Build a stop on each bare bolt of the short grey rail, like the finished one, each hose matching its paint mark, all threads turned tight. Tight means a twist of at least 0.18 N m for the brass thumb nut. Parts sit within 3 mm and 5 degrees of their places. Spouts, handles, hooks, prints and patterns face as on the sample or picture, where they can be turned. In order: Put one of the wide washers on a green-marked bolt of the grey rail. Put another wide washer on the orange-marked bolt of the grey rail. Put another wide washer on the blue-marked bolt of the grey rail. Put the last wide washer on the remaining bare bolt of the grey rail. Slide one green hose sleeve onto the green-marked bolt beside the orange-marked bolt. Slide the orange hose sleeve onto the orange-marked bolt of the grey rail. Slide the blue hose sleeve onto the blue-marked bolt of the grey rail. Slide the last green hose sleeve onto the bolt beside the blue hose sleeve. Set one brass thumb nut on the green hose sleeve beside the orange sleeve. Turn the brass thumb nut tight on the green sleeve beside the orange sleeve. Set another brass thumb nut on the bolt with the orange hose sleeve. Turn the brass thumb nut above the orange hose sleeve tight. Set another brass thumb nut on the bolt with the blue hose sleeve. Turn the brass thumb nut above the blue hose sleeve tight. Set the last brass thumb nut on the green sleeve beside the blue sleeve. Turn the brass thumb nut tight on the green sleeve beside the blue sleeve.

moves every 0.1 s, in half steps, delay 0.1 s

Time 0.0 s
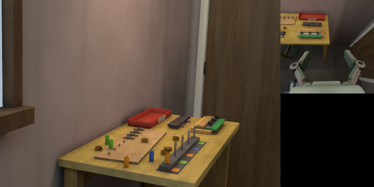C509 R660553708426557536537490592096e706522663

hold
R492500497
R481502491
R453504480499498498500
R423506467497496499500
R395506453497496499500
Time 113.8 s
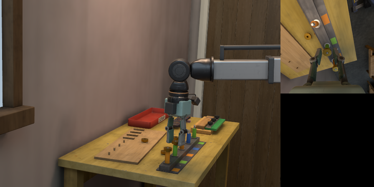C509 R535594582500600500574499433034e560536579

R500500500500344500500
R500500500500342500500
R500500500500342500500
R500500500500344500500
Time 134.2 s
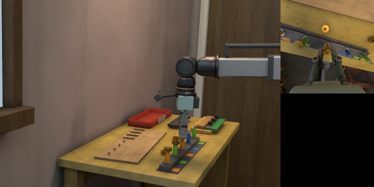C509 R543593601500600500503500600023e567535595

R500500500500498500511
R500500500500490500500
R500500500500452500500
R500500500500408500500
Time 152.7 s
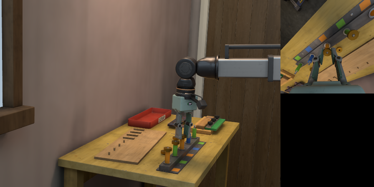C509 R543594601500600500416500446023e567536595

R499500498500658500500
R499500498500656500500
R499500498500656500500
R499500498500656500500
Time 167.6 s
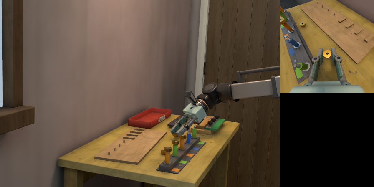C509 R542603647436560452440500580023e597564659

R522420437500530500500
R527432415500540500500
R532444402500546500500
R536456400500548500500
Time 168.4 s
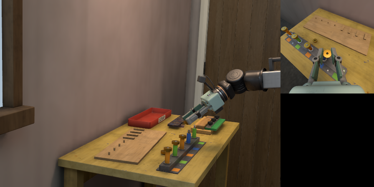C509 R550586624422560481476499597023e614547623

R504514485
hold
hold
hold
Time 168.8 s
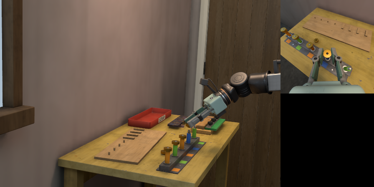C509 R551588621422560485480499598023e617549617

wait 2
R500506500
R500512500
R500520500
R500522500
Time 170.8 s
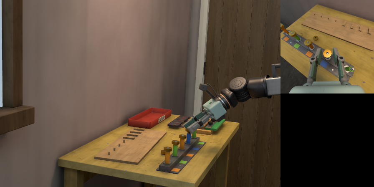C509 R551593621423562483479500598034e616552618

R496500502512476459500
R498502501515474456500
R498502501515474456500
R498502501517474455500
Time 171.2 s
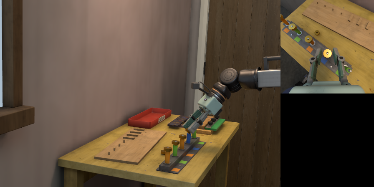C509 R551593621439577480467499595034e607545620

R498500501519474456500
R497500499520474458500
R497500499523474459500
R500502500523474459500
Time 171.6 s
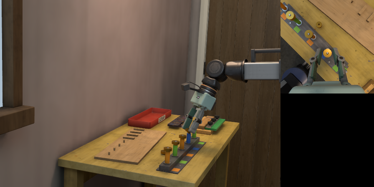C509 R550593621462590481454500589034e594539620

R500502500526474460500
R500502500526474462500
R497500499525476464500
R498500501523478470500
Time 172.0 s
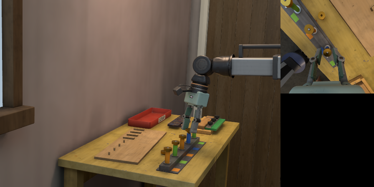C509 R550593621482598488444500583034e582536617

R499500498519460478500
R500500500514422487500
R500500500506384495500
R500500500504360498500
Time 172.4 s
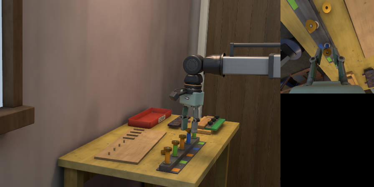C509 R550593620499600499427500568034e574535612

R500500500500350500500
R500500500500346500500
R500502500500344500500
R500502500500344500500
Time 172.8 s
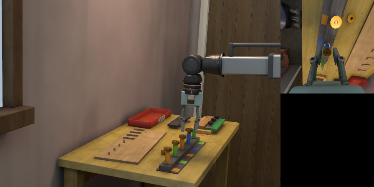C509 R550593620500600500400500499034e573535612

R500500500500344500500
R500500500500344500500
R500500500500344500500
R500500500502344499500
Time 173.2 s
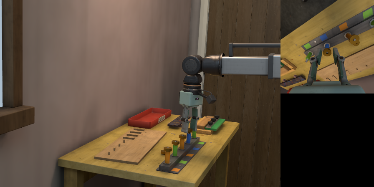C509 R550593620500600500434500425034e573535612

R500500500502344499500
R500500500500344500500
R500500500500344500500
R500500500500346500500
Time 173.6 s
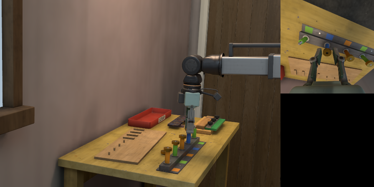C509 R550593620500600500511500401034e573535611

R500500500500346500500
R500500500500346500500
R500500500500344500500
R500500500500344500500
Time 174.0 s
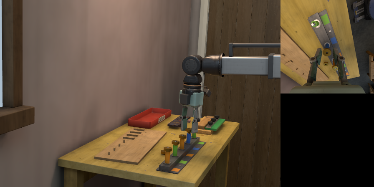C509 R550593620500600500581500441034e573535612

R500500500500344500500
R500500500500344500500
R500500500500344500500
R500500500500344500500
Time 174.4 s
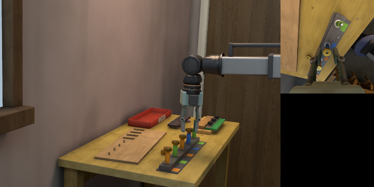C509 R550593620500600500598500520034e573535612

R500500500500370500500
R500500500500412500500
hold
hold
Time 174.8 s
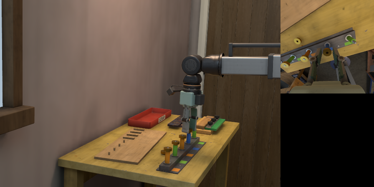C509 R550593620500600500560500580034e573535612

hold
hold
hold
R500500500500546500479
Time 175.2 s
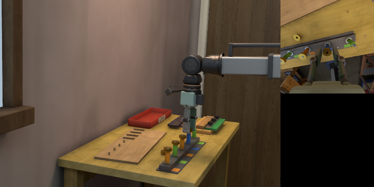C509 R550593620500600500554500584034e573535612

R500500500500594500500
R500500500500634500500
R500500500500650500500
R500500500500654500500
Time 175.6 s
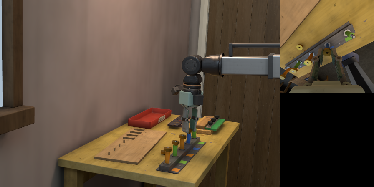C509 R550593620500600500586500551024e573535612

R500500500500656500500
R500500500500656500500
R500500500500656500500
R500500500500656500500
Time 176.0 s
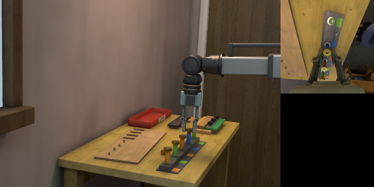C509 R550593620500600500596500471024e573535612

R500500500500656500500
R500500500500658500500
R500500500500658500500
R502500499500658500500
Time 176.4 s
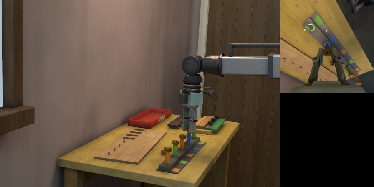C509 R550593620500600500552500415024e573535612

R502500499500656500500
R502500499500656500500
R502500499500656500500
R502500499500658500500
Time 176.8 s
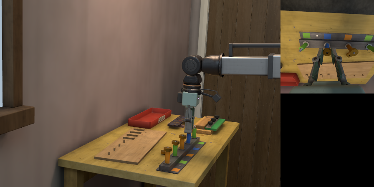C509 R550593621500600500462500408024e573535612

R502500499500658500500
R502500499500658500500
R502500499500656500500
R502500499500656500500
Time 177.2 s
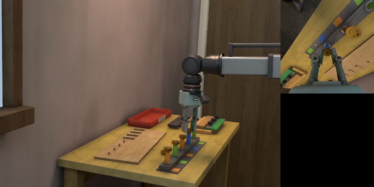C509 R550593621500600501406500467024e573535612

R502500499500656500500
R500500500500658500500
R500500500500658500500
R499500498500658500500
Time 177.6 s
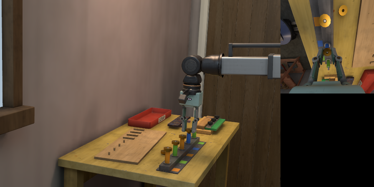C509 R550594621500600500412500548024e573535612

R499500498501656502500
R499500498501656502500
R500500500501650502500
R500500500500610500500
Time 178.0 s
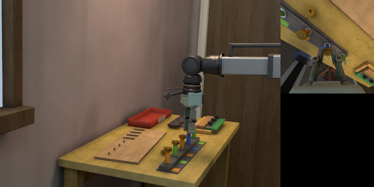C509 R550594621500600500476500597024e573535612

R500500500500566500500
hold
hold
hold
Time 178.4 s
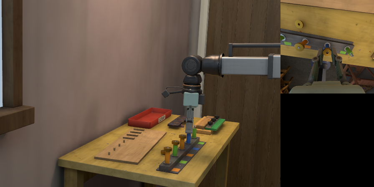C509 R550594621500600500515500599024e573535612

hold
R500500500500500500510
R500500500500490500500
R500500500500452500500
R500500500500408500500
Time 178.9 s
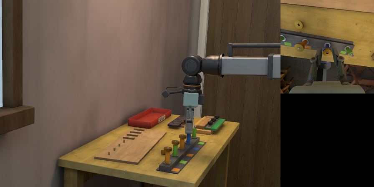C509 R550594620500600500515500599033e573535612

R500500500500372500500
R500500500500354500500
R500500500500346500500
R500500500500344500500
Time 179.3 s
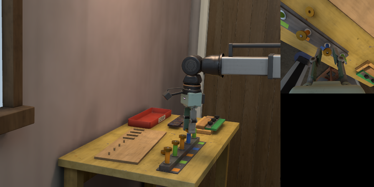C509 R550594620500600500469500595034e573535612

R500500500500342500500
R500500500500344500500
R500500500500344500500
R500500500500344500500
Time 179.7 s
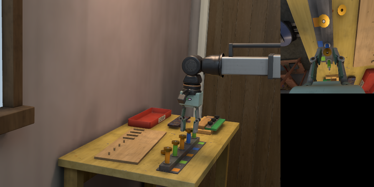C509 R550594620500600500405500532034e573535612

R500500500500344500500
R500500500500342500500
R500500500500342500500
R500500500500344500500
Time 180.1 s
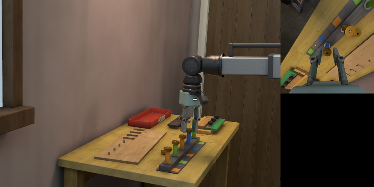C509 R550594620500600500413500451034e574535612

R500500500500344500500
R500500500500344500500
R500500500502344499500
R500500500502344499500
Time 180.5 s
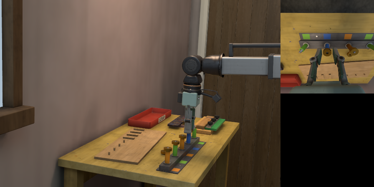C509 R550594620500600500478500402034e574535612

R500500500502344499500
R500500500500342500500
R500500500500342500500
R500500500500342500500
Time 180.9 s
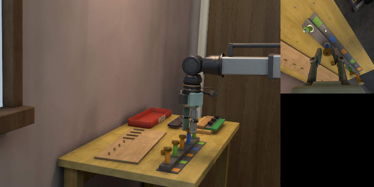C509 R550594620500600501549501413034e573535611

R500500500500344500500
R500500500500344500500
R500500500500344500500
R500500500500344500500
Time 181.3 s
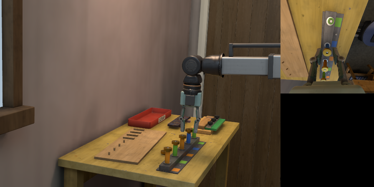C509 R550594620500600500599500488034e573535612

R500500500500344500500
R500500500502350499500
R500500500500388500500
R500500500500442500480
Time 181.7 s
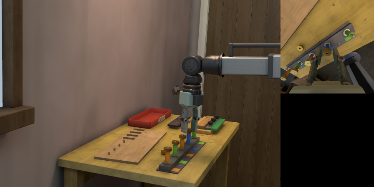C509 R550594621500600500576500565034e573535612

R500500500500518500500
R500500500500582500500
R500500500500626500500
R500500500500646500500
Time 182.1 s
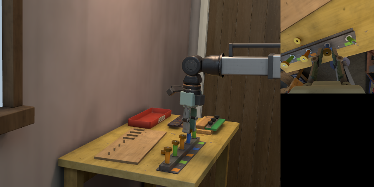C509 R550594620500600500568500573025e573535612

R500500500500654500500
R500500500500656500500
R500500500500658500500
R500500500500658500500
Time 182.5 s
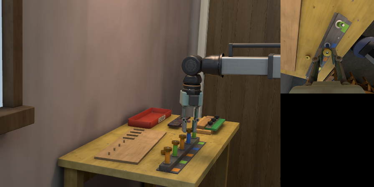C509 R550594620500600500599500513024e573535612

R500500500500658500500
R500500500500656500500
R500500500500656500500
R500500500500656500500
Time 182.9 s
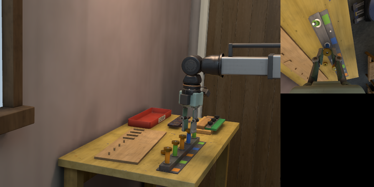C509 R550594620500600500569500427024e573535612

R500500500500658500500
R502500499500658500500
R502500499500658500500
R502500499500656500500
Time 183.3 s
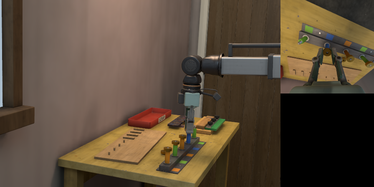C509 R550594621500600500492500400024e573535612

R502500499500656500500
R502500499500656500500
R502500499500658500500
R502500499500658500500
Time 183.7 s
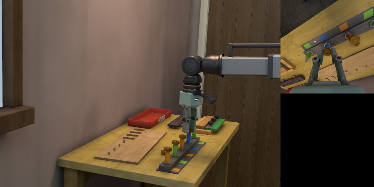C509 R550594621500600500421500439024e573535612

R500500500500658500500
R500500500500656500500
R500500500500656500500
R500500500500656500500
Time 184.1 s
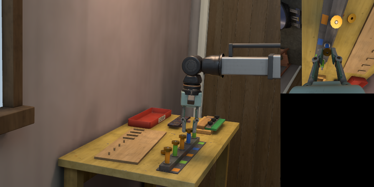C509 R550594621500600500402500518024e573535612

R500500500500658500500
R500500500500658500500
R500500500500658500500
R500500500500650500500
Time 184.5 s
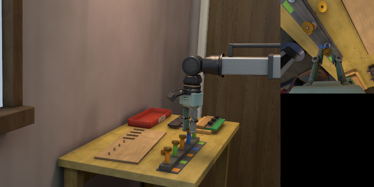C509 R550594621500600500439500579024e573535612

R500500500500610500500
R500500500500564500500
hold
hold
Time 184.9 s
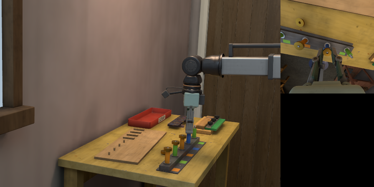C509 R550594621500600500511500599024e573535612

hold
hold
R500500500500500500510
R500500500500492500500
R500500500500454500500
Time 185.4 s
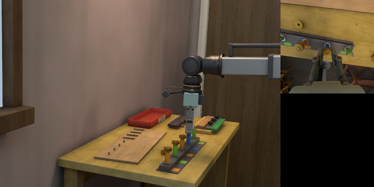C509 R550594621500600500515500599024e573535612

R500500500500408500500
R500500500500370500500
R500500500500352500500
R500500500500346500500
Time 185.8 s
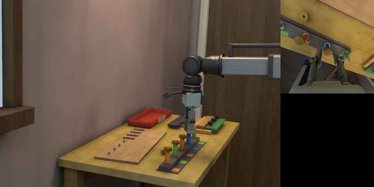C509 R550594621500600500488500599034e573535612

R500500500500344500500
R500500500500344500500
R500500500500344500500
R500500500500344500500
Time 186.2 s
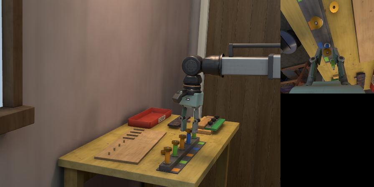C509 R550594621500600500419500559034e573535612

R500500500500344500500
R500500500502344499500
R500500500502344499500
R500500500502344499500
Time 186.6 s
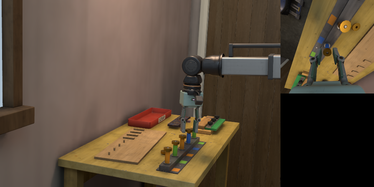C509 R550594621500600500405500470034e574535612

R500500500500344500500
R500500500499342498500
R500500500499342498500
R500500500500342500500
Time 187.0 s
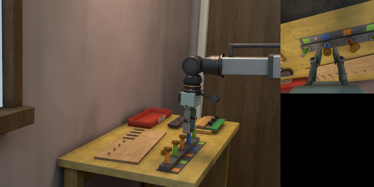C509 R550594621500600500458500409034e574535612

R500500500500344500500
R500500500500344500500
R500500500500344500500
R500500500500344500500
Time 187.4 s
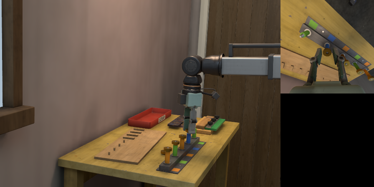C509 R550594621500600500540500408034e573535612

R500500500500344500500
R500500500500344500500
R500500500500344500500
R500500500500344500500
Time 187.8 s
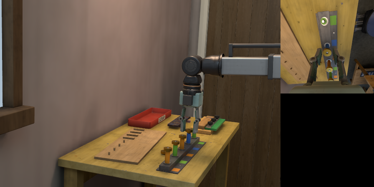C509 R550594621500600500595500468034e573535612

R500500500500342500500
R500500500500342500500
R500500500500350500500
R500500500500390500500
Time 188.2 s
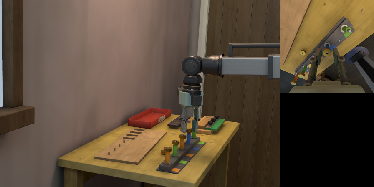C509 R550594621500600500587500549034e573535612

R500500500500442500480
R500500500500518500500
R500500500500582500500
R500500500500626500500
